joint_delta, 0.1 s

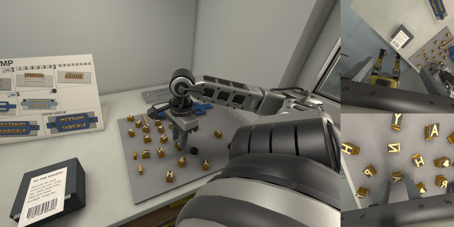R joints -33 72 36 130 -100 100 142, 279 -389 906, 0 0 -100, 92 -39 0, 33. L joints 150 -12 -130 44 -16 107 -136, 402 -42 1276, 0 0 -100, 0 -100 0, 110. Torso joints 387. Base. Head -55 35. Camera 91 -72 1277, 47 -67 -58, -82 -58 0

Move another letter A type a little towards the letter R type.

R493495481497481481496500 B500500500
